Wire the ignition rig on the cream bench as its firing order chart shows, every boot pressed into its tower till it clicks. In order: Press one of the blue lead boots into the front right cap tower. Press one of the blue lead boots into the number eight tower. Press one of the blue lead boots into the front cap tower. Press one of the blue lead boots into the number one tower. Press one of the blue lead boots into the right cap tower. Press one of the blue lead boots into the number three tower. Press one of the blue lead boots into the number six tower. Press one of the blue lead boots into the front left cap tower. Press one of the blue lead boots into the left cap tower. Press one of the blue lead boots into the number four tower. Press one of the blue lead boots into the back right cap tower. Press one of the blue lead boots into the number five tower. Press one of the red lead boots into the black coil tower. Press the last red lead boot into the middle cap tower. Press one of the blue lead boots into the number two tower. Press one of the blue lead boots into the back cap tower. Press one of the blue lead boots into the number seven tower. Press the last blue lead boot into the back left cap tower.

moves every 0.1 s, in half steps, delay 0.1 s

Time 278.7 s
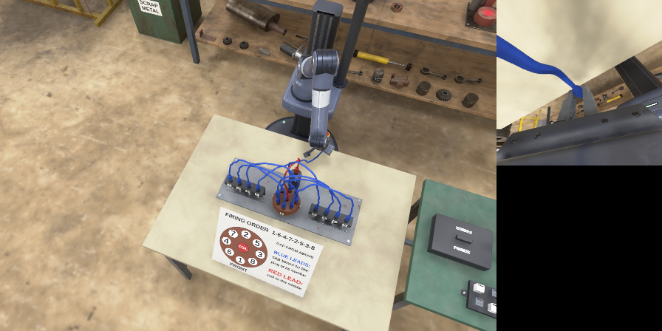C561 R589874480529589534424500565015e571749503

R458462514474480519500
R458456511472480520500
R458454511473480517500
R457450509472480515500
R456448508472482515500
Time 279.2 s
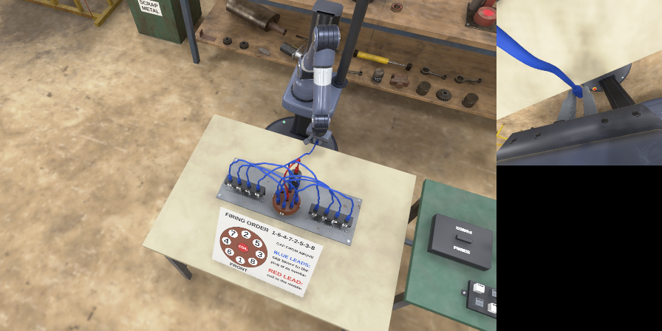C561 R578864483508599514413500549015e572736523

R457448505469482514500
R455452497468482513500
R451454490470480512500
R449460478472480511500
R447464465469480510500
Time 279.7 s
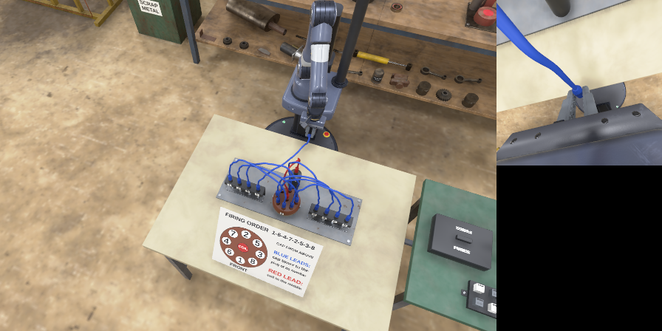C561 R565849482495598483405500531015e570728549

R445474445468480508500
R443484429469480506500
R442494413472482504500
R442504406477482503500
R446510400479484503500
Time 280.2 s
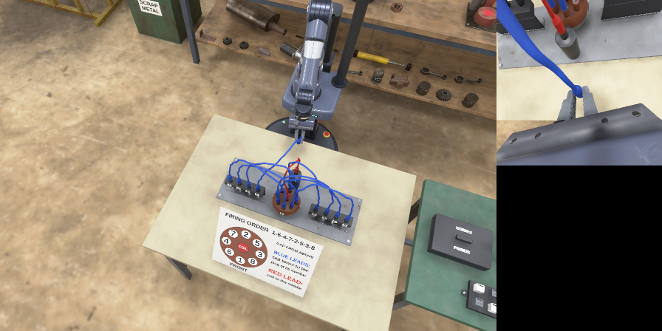C561 R551844467495591458401501514015e567728546

R451512397480486502500
R455510399480484502500
R458508398480484502500
R464500401479484500500
R470494403480484497500
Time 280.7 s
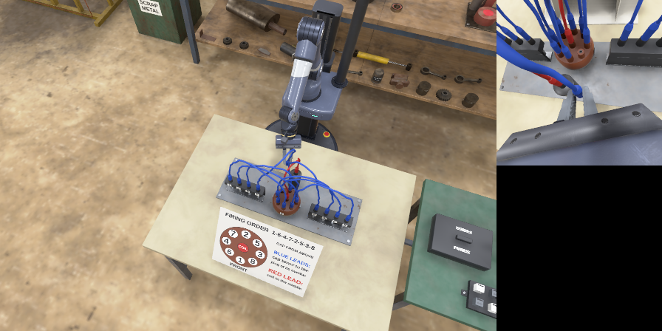C561 R538847440500582442400500499015e557736526

R478492405480486497500
R487494414482488496500
R498504442487492498500
R503514469
R504512486497498499500
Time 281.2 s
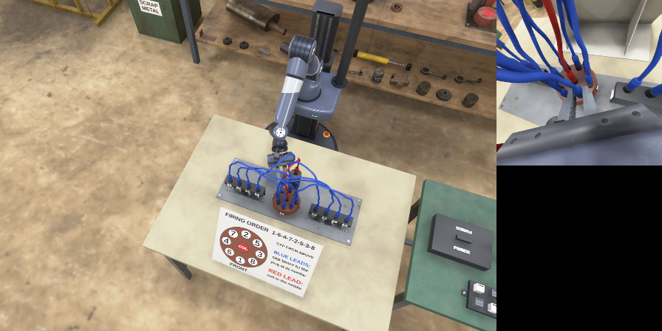C561 R532847417509572431401500487015e550745513

hold
hold
hold
hold
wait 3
R502506504
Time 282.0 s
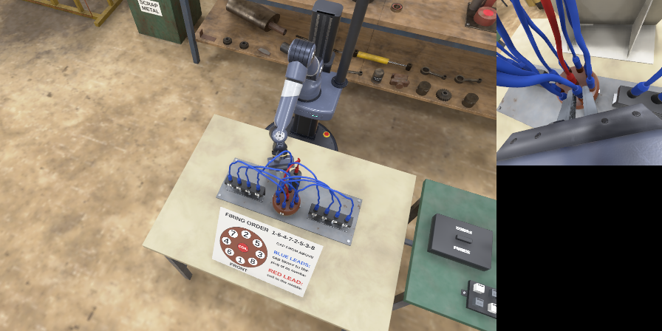C561 R532849415510571431401500486015e549746511

R502514504
R501516502
R501514502
R501512502
R501510502
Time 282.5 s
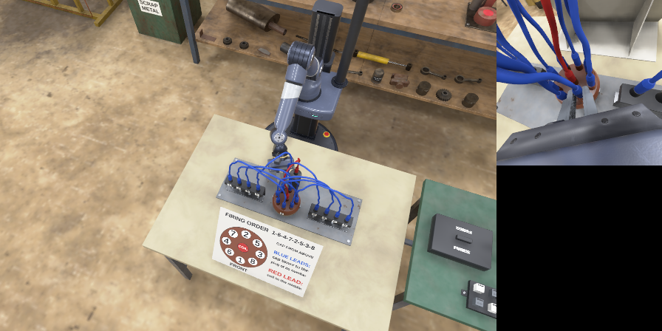C561 R533852415510571431401500486015e549748509

hold
hold
R501502502
hold
R501504502
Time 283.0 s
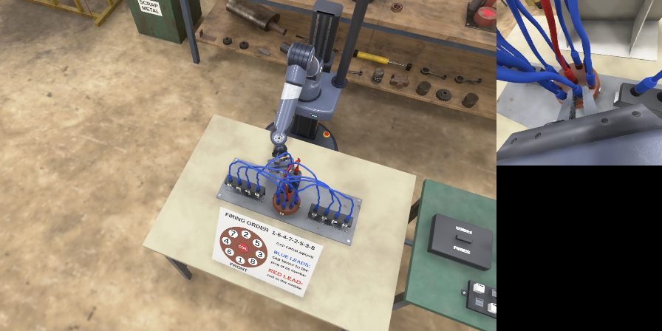C561 R533853415509571430401500486015e548748508

R501512502
R501522502
R501526502
R501528502
R501528502
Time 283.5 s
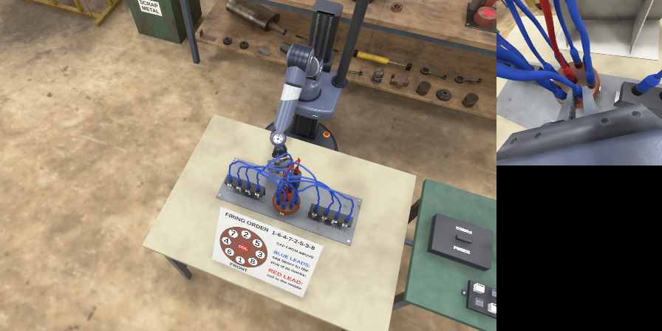C561 R533855415509570430401500486015e548749507

R501520502504500500500
R501512502
R501502502
R501498502
R501496502
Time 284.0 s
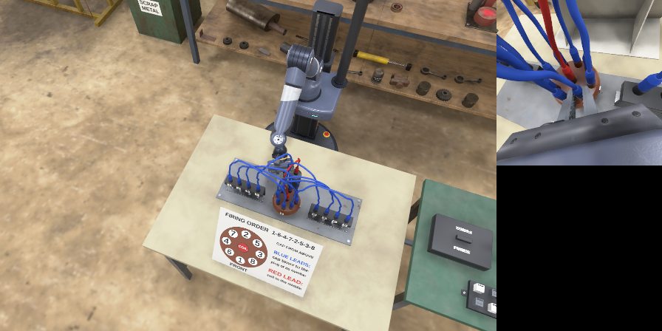C561 R533856415509571430401500487015e548750507

R499494503
hold
hold
R501496502500500500512
R500496504
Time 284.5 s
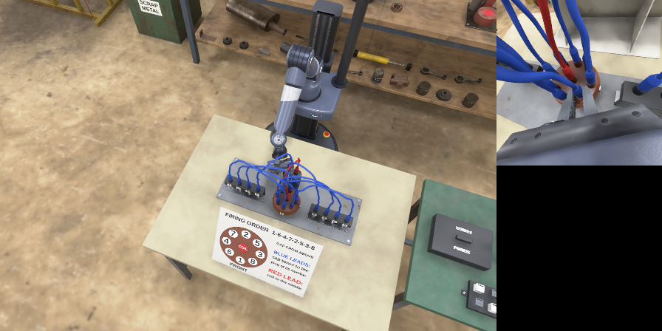C561 R533856415510572431401500486015e548750507

R499490514
R497482524
R495468537
R494454547500500500533
R493444558
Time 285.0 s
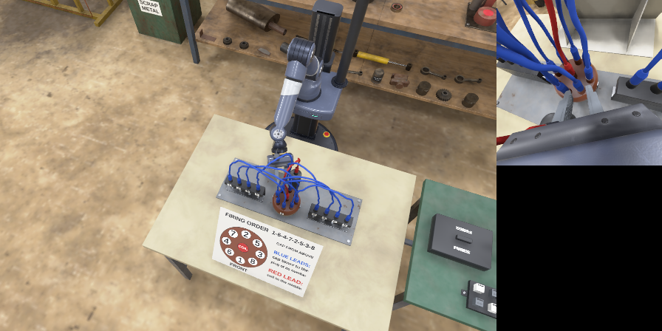C561 R532850421509572431401500486031e549746512

R493440575504500500500
R495460591513498502500
R499484603520496503500
R500500609527496504500
R500506614532496505500
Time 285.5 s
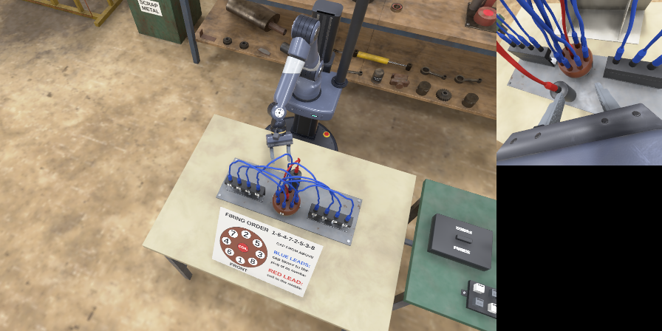C561 R531840444509579439401500485060e553735530

R499506612535494506500
R499506612535494506500
R500504596528496505500
R500504571521498505500
R500502541513498502500
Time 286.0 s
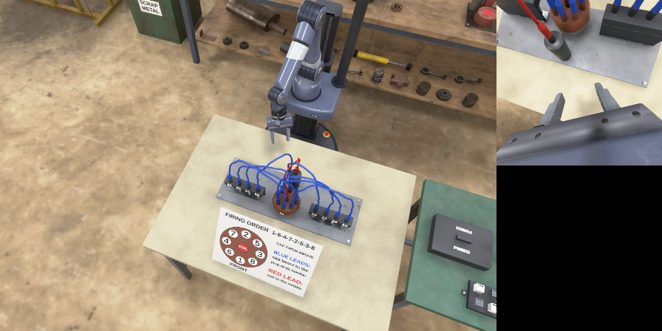C561 R532841471507592463402500481060e559729544

R499502514
hold
hold
hold
hold
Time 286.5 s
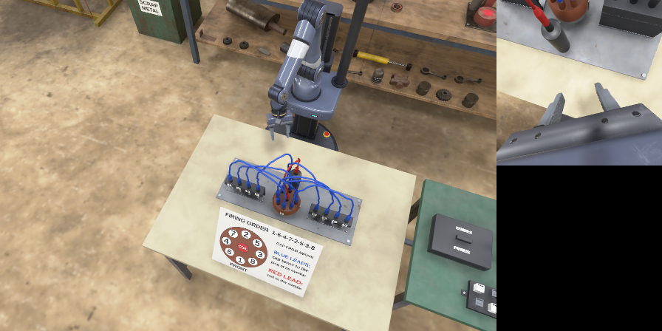C561 R531842474507594466402500480060e560729546

hold
hold
hold
hold
hold
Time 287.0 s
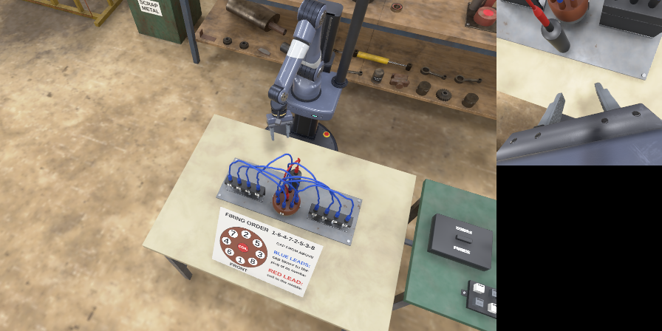C561 R531842474507594466402500480060e560729546

hold
hold
hold
hold
hold
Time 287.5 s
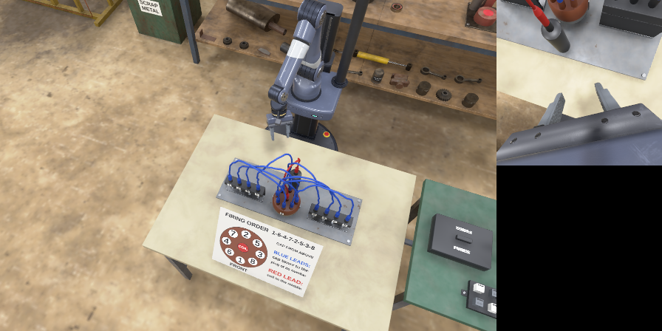C561 R531842474507594466402500480060e560729546

done
